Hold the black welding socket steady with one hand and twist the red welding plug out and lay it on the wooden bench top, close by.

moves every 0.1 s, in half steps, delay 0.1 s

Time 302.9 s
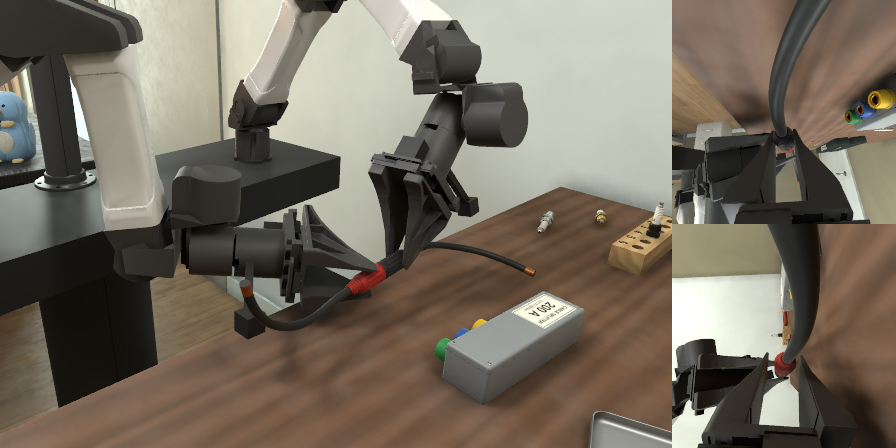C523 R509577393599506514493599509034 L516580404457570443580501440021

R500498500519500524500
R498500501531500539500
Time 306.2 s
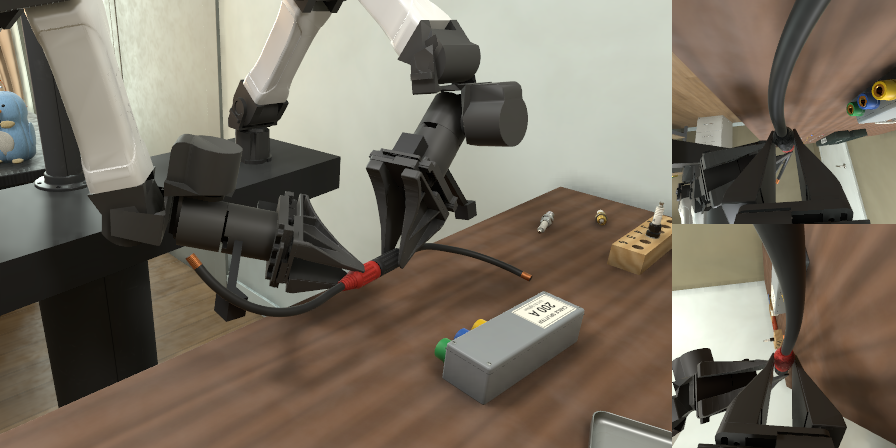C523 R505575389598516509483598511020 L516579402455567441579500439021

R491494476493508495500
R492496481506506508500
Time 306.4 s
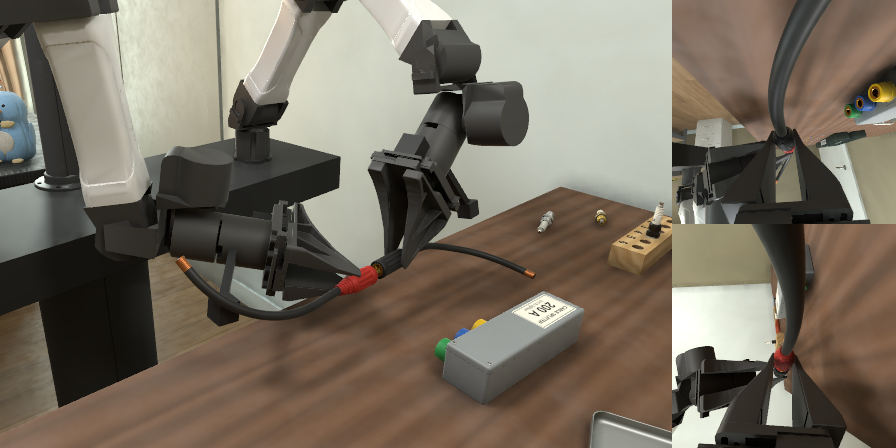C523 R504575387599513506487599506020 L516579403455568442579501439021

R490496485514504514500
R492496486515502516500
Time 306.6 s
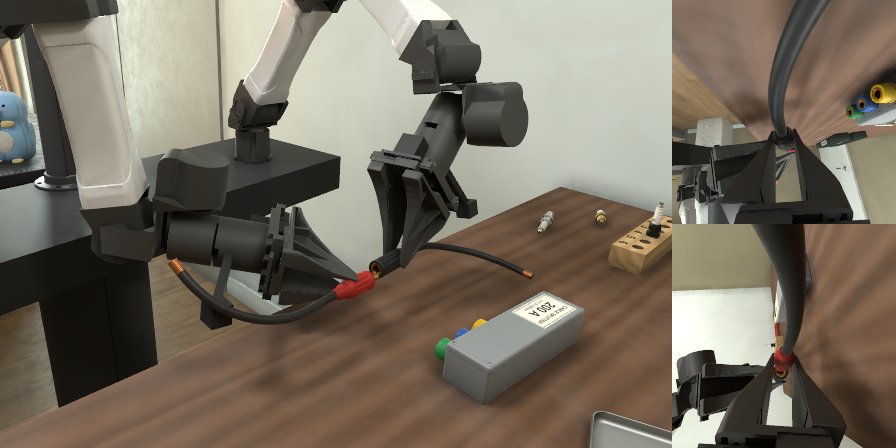C523 R504576386598517506482598510020 L516579403455568442579501439021

R495494494510502510500
hold
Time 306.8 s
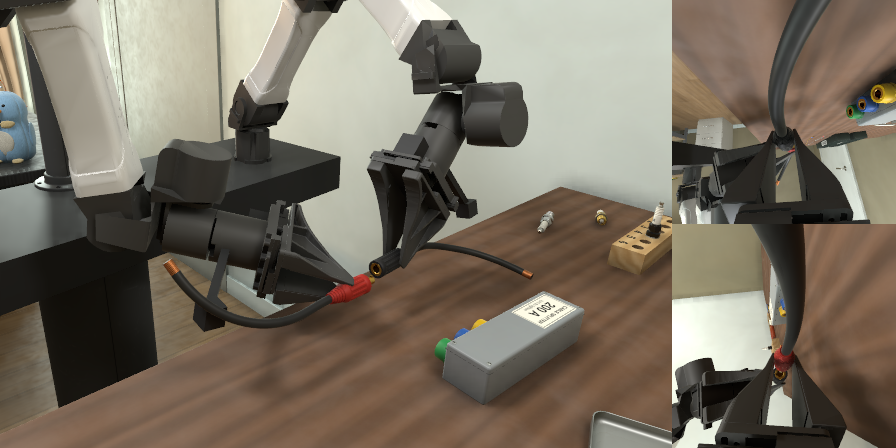C523 R503576385597522506477596515020 L516579403455568442579501439021

hold
hold
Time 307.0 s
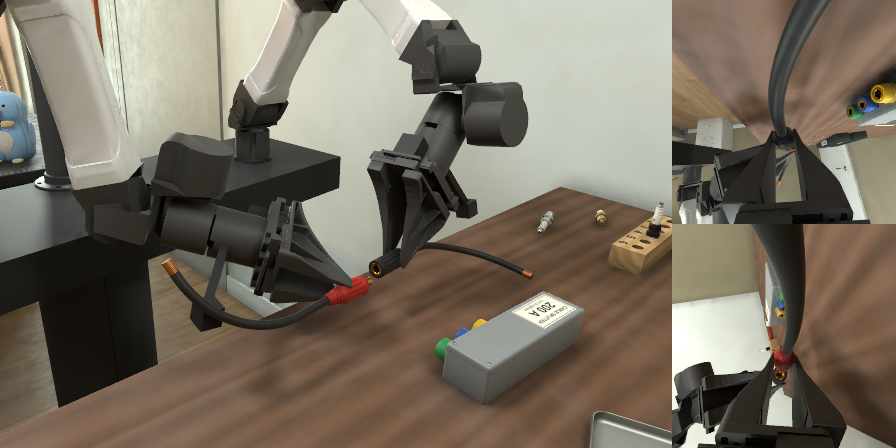C523 R502576385597524506476596516020 L516579403455568442579501439021

R503492498513498510500
R503494498527498525500 L504498502
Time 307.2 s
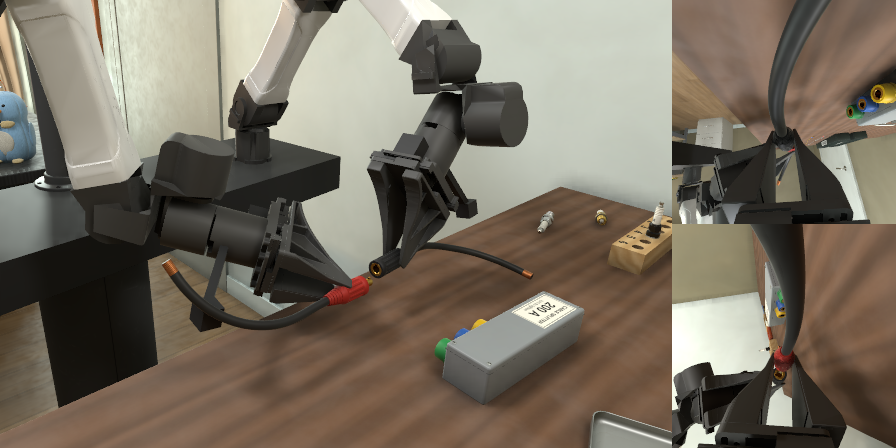C523 R502576385597524506475595516020 L516579403455568442579501439021

R504496499538498539500 L504500502
R502502499544496547500 L506502501
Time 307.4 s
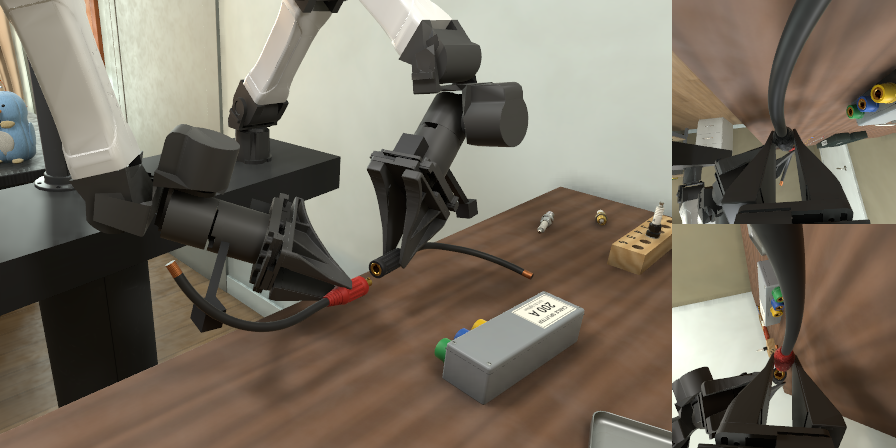C523 R503576385594533510465590526020 L516579403455568442579501439021

R502508496551496552500 L506510501
R502514496557496557500 L506520501
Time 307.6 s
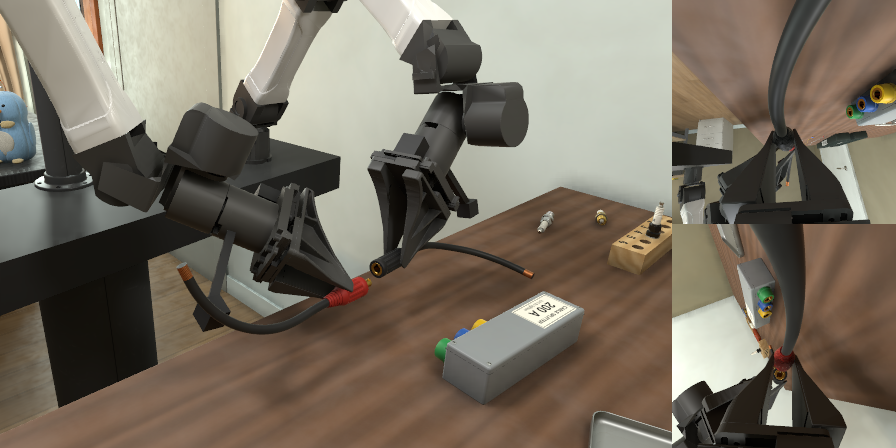C523 R503578385587546518451578538020 L516580403455568442579501439021

R502522496560496560500 L506528501
R500526497560496560500 L506532498498500497500
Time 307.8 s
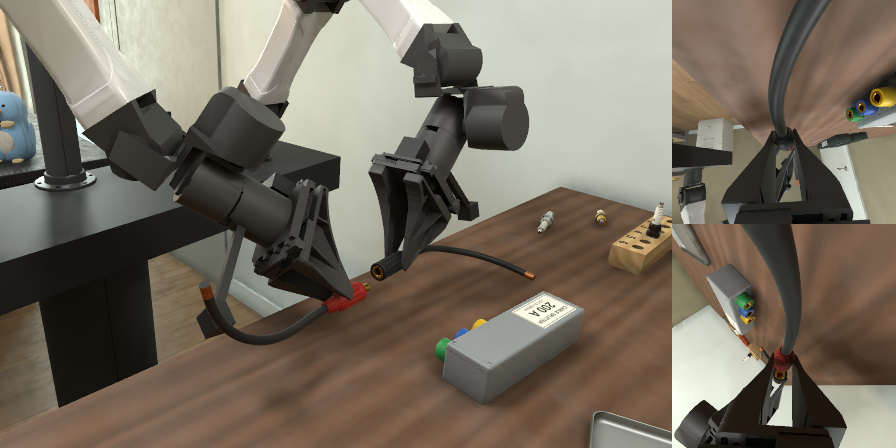C523 R503579384579555526440564548020 L516581403455568442579501439021

R502534499553498555500 L506536498
R502536499546498548500 L506536498
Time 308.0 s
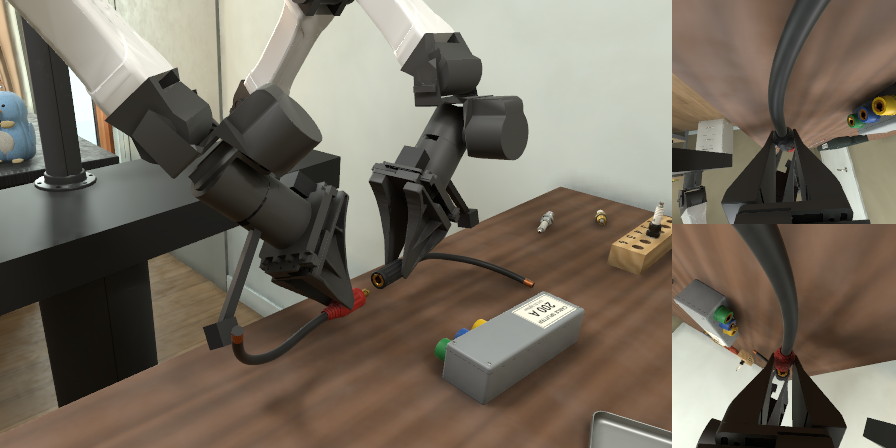C523 R502582384567564539429540558020 L517584403455568442579500439021

R502534499537498537500 L504534499
R500528500528498529500 L503530500
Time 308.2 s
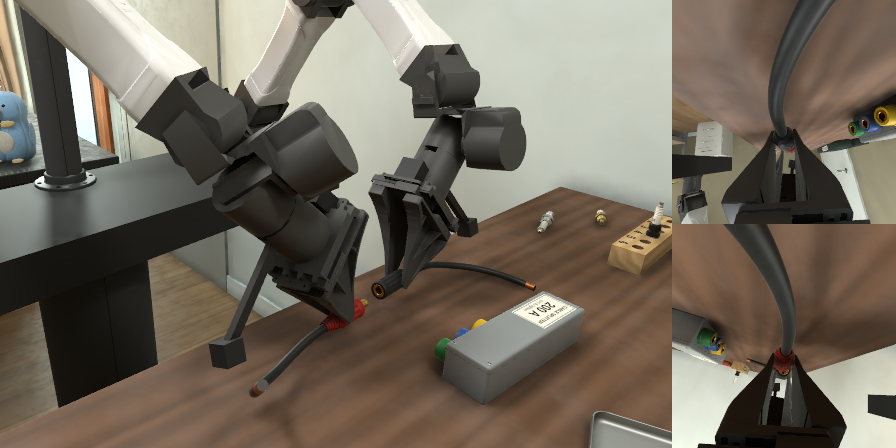C523 R502586384553567551423514562020 L517588403455568442579500439021

R502522499518498516500 L502524499
R503516500 L502518499
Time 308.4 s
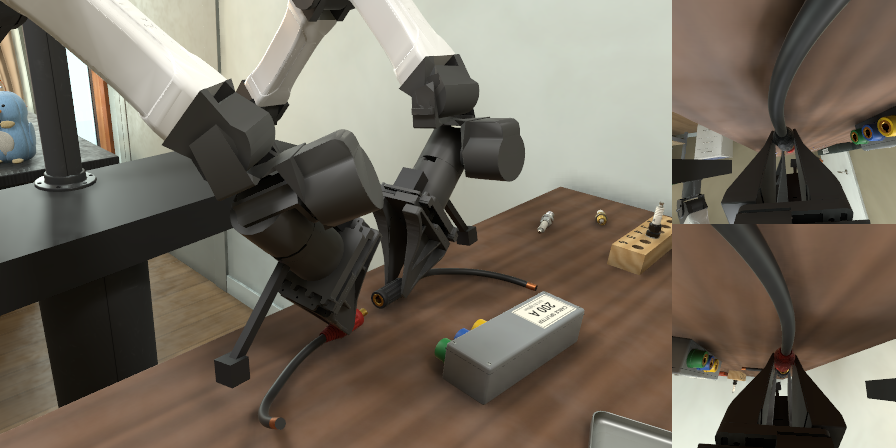C523 R502589384547567557422502563020 L517591404455568442579500439021

R503510500
L502506499
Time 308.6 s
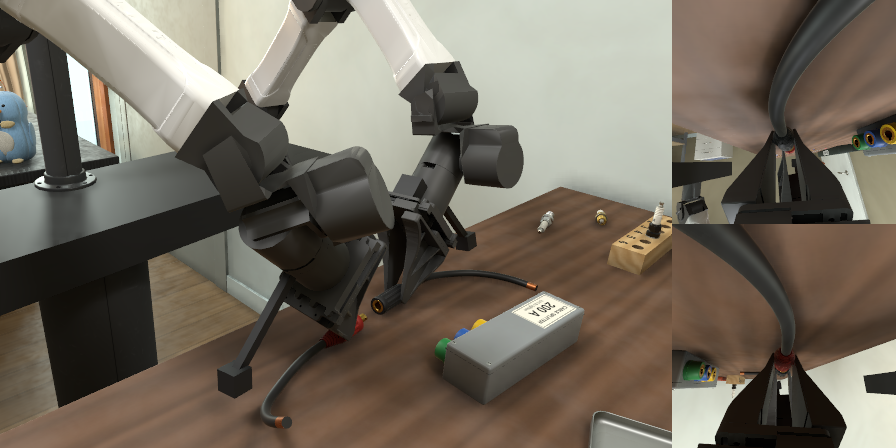C523 R502590384546566559422499562020 L517592403455568442579499439021

hold
R502506499
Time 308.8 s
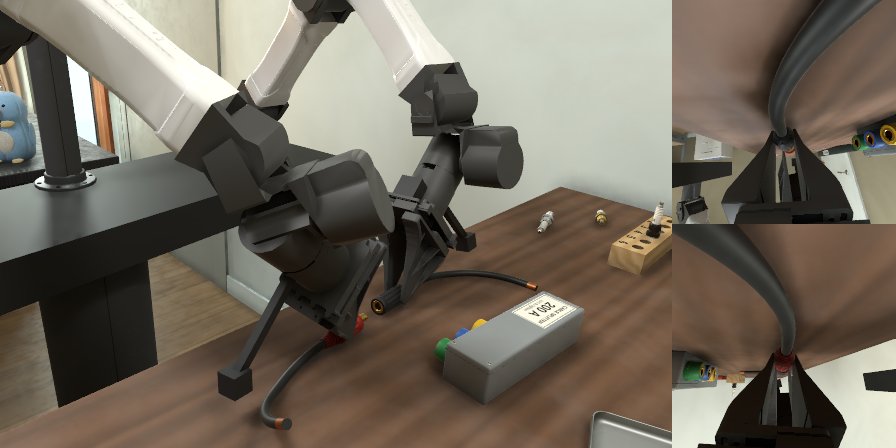C523 R502590384546566560422499562020 L517592403455568442579500439021

R502506499497500500526 L503506500499500498525
hold
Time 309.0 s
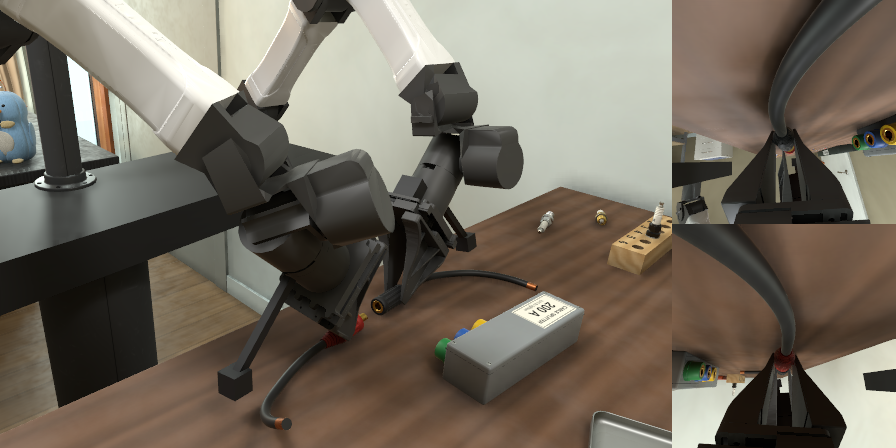C523 R502590385546566560422499562020 L517592403455568441579499439022

hold
R502506499
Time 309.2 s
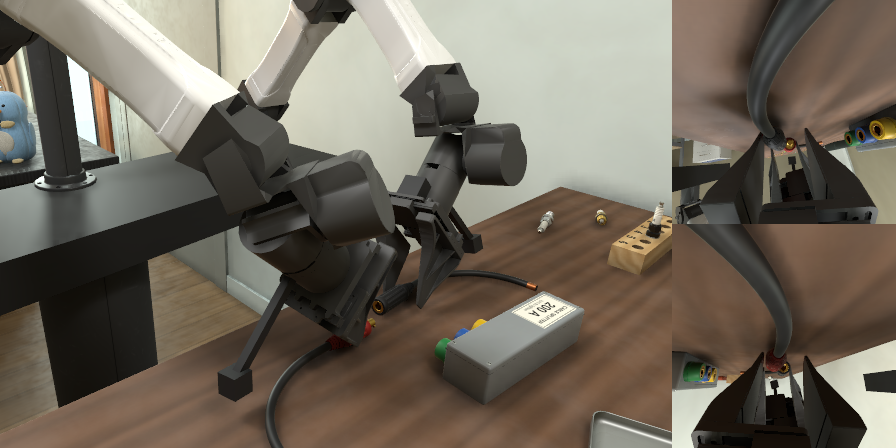C523 R502590384546566559422499562046 L518592402457566439579495439045

R502502499 L490506513
R500480497 L491484515
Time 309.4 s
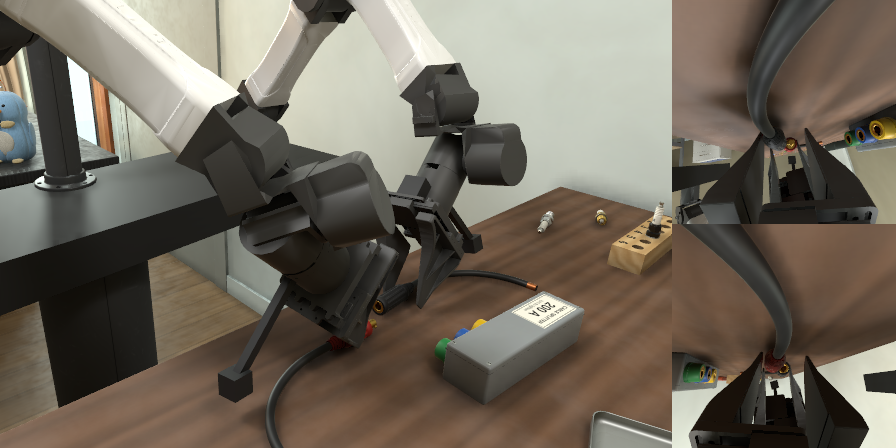C523 R502590384546566559422499562046 L518592402457566439579495439045

R496454495 L494458518
R487422487 L506422521
